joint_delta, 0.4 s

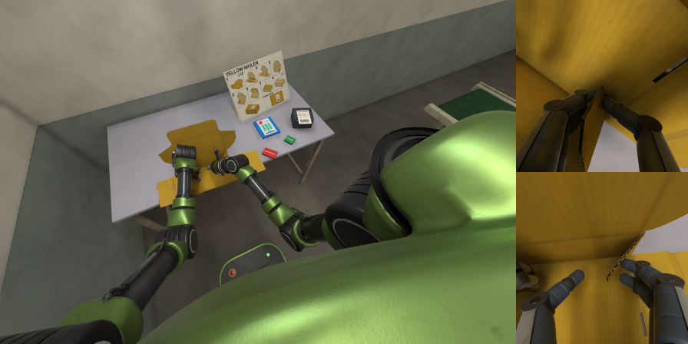R joints -16 4 96 34 -55 83, 624 -46 59, 67 -3 -74, -4 -100 0, 51, tips 0 -34 146, 12 35 147, -12 32 147. L joints -17 24 72 -26 -104 -44, 636 99 18, 34 -14 -93, -44 85 -28, 0, tips 0 6 142, 12 -8 144, -12 -7 145. Torso joints 612. Base. Camera 90 -28 821, 45 -21 -87, -42 -91 0

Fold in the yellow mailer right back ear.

R515521491506461506499t500500499i500497500m500501500 L499501486499513503500t500478487i500521490m500520489 B500500500
